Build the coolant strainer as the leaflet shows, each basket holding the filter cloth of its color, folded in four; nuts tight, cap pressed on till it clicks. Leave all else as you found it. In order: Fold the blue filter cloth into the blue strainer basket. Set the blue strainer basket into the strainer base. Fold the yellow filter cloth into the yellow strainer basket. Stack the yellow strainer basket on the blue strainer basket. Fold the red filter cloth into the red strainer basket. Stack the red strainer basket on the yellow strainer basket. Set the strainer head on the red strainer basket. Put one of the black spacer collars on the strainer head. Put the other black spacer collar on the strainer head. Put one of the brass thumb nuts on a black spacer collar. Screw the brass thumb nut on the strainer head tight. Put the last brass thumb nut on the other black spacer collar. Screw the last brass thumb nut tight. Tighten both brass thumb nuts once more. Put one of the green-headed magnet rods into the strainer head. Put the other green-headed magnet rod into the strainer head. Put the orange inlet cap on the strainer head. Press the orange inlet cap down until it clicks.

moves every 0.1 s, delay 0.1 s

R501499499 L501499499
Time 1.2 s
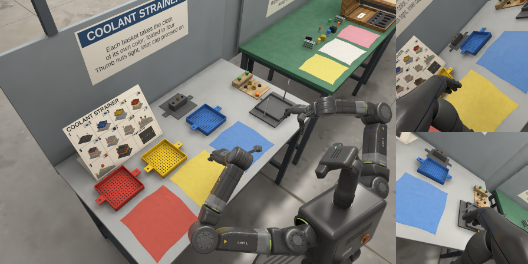C548 R614746482500600500450500587096t515488623i521606624m504606625r487607622l472604602e700723477 L530756429500600500550500414096t515512623i521394624m504394625r487393622l472396602e506743348

R501496499 L501496499
R502489498e498498501 L502489498e501499504
R502480497501500501500e496494501 L502480498501500501500e501494506
R502473497e496488499 L502473498e503489507
R502472498e496485498 L502471498e504486507
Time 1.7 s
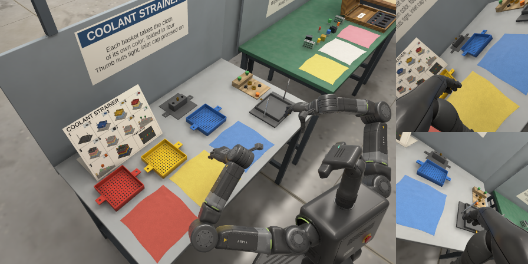C548 R615740482499600500450499587096t515488623i521606624m504606625r487607622l472604602e700722477 L530751429500600501550501414096t515512623i521394624m504394625r487393622l472396602e506742349

R502473499e497482496 L502472499e504483505
R501478500e498483496 L501478500e504485503
R501480500e499483496 L501480500e504485501
R500477500e499480496 L501477500e504483501
R501476500e499479495 L501475500e505481501
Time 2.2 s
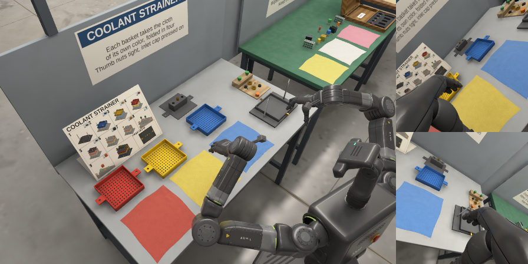C548 R615728482499600500450499587096t515488623i521606624m504606625r487607622l472604602e698714475 L530738428500600501550501414096t515512623i521394624m504394625r487393622l472396602e508735351

R501475500e499479495 L500475500e505481501
R501477500e500479495 L500477500e505481501
R500479501e499480496 L501478501e504483502
R500480501e499481497 L501479501e504485504
R500482501e499482497 L500482501500500500500e504487503
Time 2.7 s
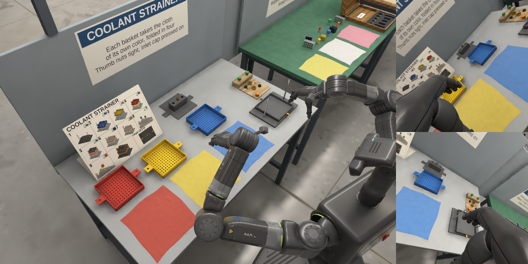C548 R615717482500600500450499587096t515488623i521606624m504606625r487607622l472604602e698703473 L530727429500600501550501414096t515512623i521394624m504394625r487393622l472396602e510725351

R501488500500500500500e500487498 L500488500e504492503
R501496500e499496500 L500495500e502500503
L501499500499500500500e501503504
hold
R501497500500500500500 L501497499500500500500
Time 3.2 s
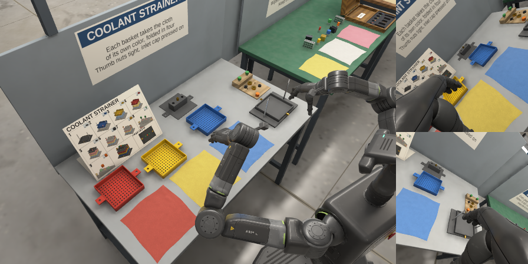C548 R614714482500600500450500587096t515488623i521606624m504606625r487607622l472604602e698699472 L530724429500600500550500414096t515512623i521394624m504394625r487393622l472396602e512723353

hold
hold
L502498499 B503498502
B512494509
B524487518
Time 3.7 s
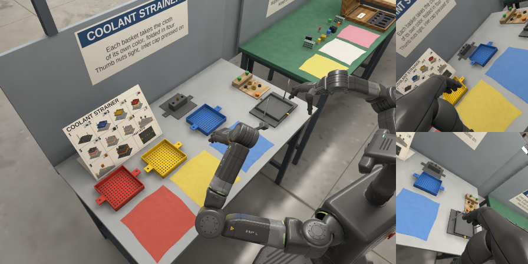C548 R614713483500600500450500586096t515488623i521606624m504606625r487607622l472604602e698698472 L530723429500600500551500414096t515512623i521394624m504394625r487393622l472396602e512723353

B535481527
R500502507 B544476534
B552473539
B556471542
B558471544
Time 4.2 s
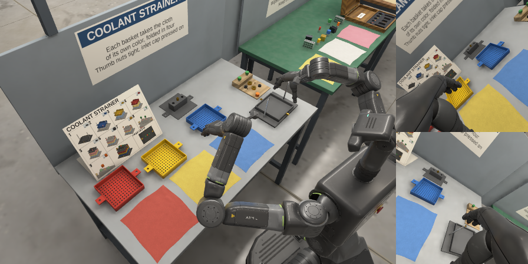C548 R599713504500600500440500580096t515488623i521606624m504606625r487607622l472604602e685698499 L521723440500600500560500420096t515512623i521394624m504394625r487393622l472396602e512723362

B556472543
L500499499 B552474539
B545476535
B537480528
B526486520
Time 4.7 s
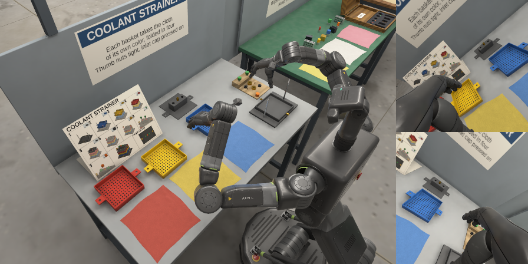C548 R576714527500600500429500571096t515488623i521606624m504606625r487607622l472604602e661698535 L508724453500600500571499430096t515512623i521394624m504394625r487393622l472396602e510723373

B514493511
hold
hold
hold
hold
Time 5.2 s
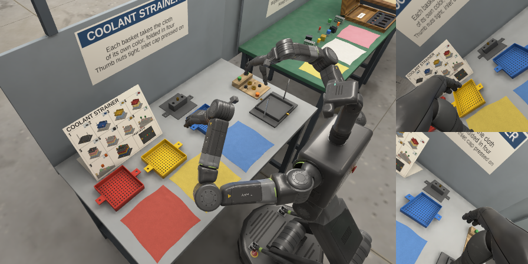C548 R571713529500600500427500569096t515488623i521606624m504606625r487607622l472604602e654698544 L506723453500600500573500432096t515512623i521394624m504394625r487393622l472396602e510722376

hold
hold
hold
hold
hold
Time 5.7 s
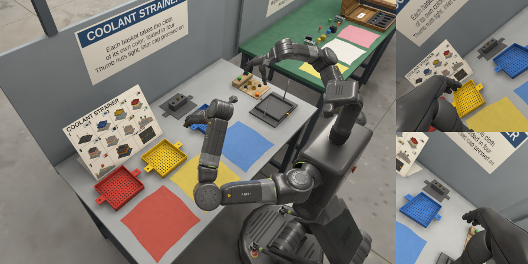C548 R571713530500600500427500569096t515488623i521606624m504606625r487607622l472604602e654698544 L505724454500600500573500432096t515512623i521394624m504394625r487393622l472396602e510723376

hold
hold
hold
R500501497498500500500
R499503493496499501500
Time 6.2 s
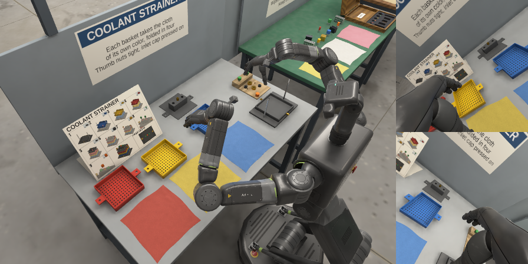C548 R571713530500600500427500569096t515488623i521606624m504606625r487607622l472604602e654698544 L505723454500600500573500432096t515512623i521394624m504394625r487393622l472396602e510722376

R498505489493499502500
R497508484490499502500e501503501
R496510479486499502500e502502501
R495512474483499502500e501503501
R495512469479500502500e498508502
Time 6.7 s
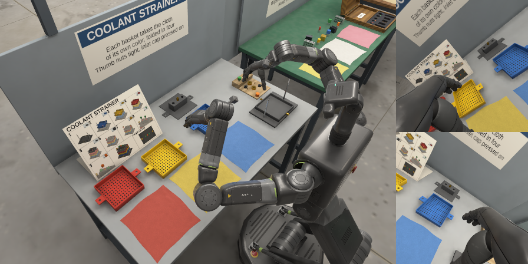C548 R569717522497599483426509567096t515488623i521606624m504606625r487607622l472604602e654700544 L505723454500600500573500432096t515512623i521394624m504394625r487393622l472396602e510723376

R495512465475500502500e500511503
R496510460471501501500e500511503
R497508457468503500500e501511503
R498503454465505498500e500510502
R500499452461506496500e501513504
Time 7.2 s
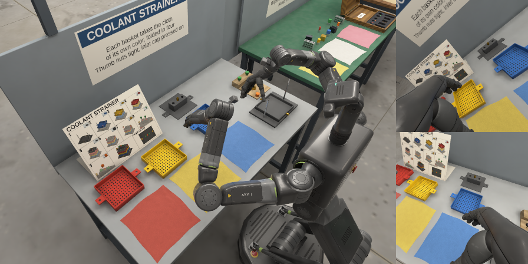C548 R566722501495580441427537557096t515488623i521606624m504606625r487607622l472604602e654704545 L505723454500600500573500432096t515512623i521394624m504394625r487393622l472396602e510722376

R501493452458508493500e500514503
R501486455455510491500e501516503
R500480458452511487500e502515503
R499474465450512483500e502517503
R497470473447514478500e503518503
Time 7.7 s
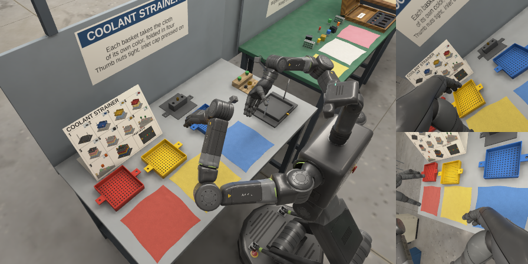C548 R565714477489520403443579522096t515488623i521606624m504606625r487607622l472604602e654711546 L505723454500600500573500432096t515512623i521394624m504394625r487393622l472396602e510722376

R493468483446515474500e504519503
R489468493445515470500e503518502
R485473504445514467500e504519502
R481478514444514463500e505520502
R477485522443513460500e504519501
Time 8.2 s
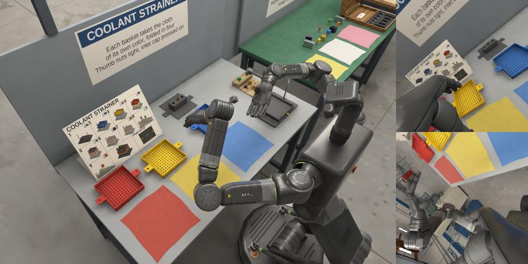C548 R558697473455448428484585449096t515488623i521606624m504606625r487607622l472604602e655719547 L505723454500600500573500432096t515512623i521394624m504394625r487393622l472396602e510722376

R475491528444513460500e502517500
R474496531445513461500e503513500
R476498532449513463500
R480498531452513464500
R485500528456513466500
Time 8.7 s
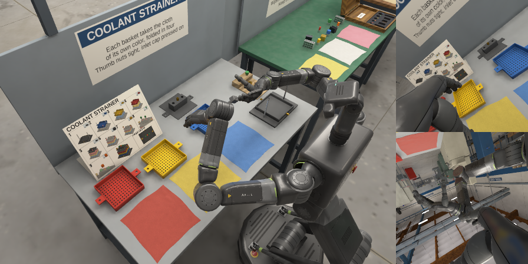C548 R543694490410458494501512401096t515488623i521606624m504606625r487607622l472604602e657725548 L505723454500600500573500432096t515512623i521394624m504394625r487393622l472396602e510722376

R490505522460513467500
R496511516464512467500e499495500
R502518509467511466500e499495500
R509525502470509466500e500494500
R515528497473509466500e500492500
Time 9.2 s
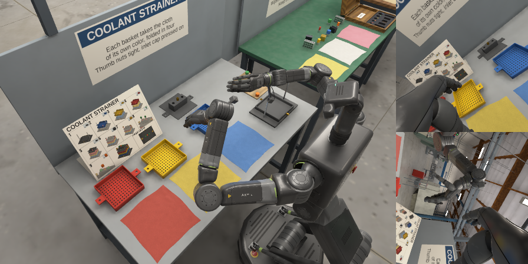C548 R539701500404514522474460412096t515488623i521606624m504606625r487607622l472604602e657723548 L505724454500600500573500432096t515512623i521394624m504394625r487393622l472396602e510723376

R521531492476507466500e500493500
R527532488479506466500e499492499
R531530486482505467500e501492500
R535528484485505468500e500493500
R537526484487504469500e499495500
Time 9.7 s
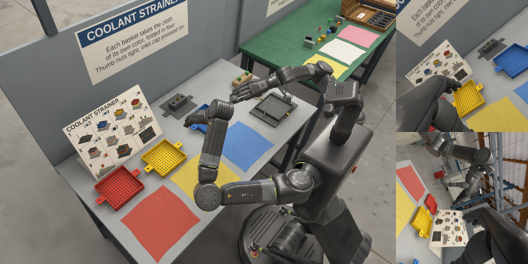C548 R552720495436576514435456438096t515488623i521606624m504606625r487607622l472604602e657720548 L505723454500600500573500432096t515512623i521394624m504394625r487393622l472396602e510722376

R539522484490503472500e499494499
R538518486492502474500e500495500
R537514488494502477500e499495499
R535512489496501479500e499497500
R531508491498500482500e499496500
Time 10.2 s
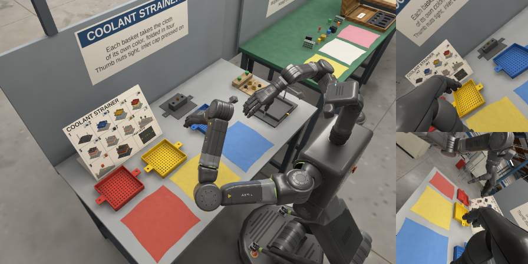C548 R572731487476597503417481447096t515488623i521606624m504606625r487607622l472604602e657718548 L505723454500600500573500432096t515512623i521394624m504394625r487393622l472396602e510723376

R528507493498500484500e499498500
R522504495499500488500
R518503496499500491500
R512501497500500494500
R507500499
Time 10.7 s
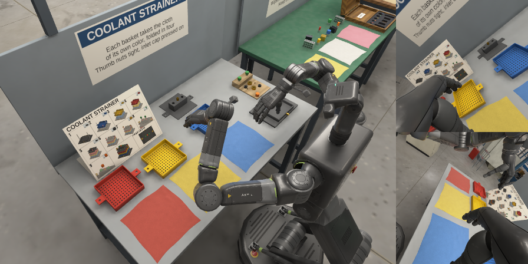C548 R584734484498600500415498447096t515488623i521606624m504606625r487607622l472604602e657716548 L505723454500600500573500432096t515512623i521394624m504394625r487393622l472396602e510723376

R503500499500500499500
hold
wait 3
R502498500
hold
hold
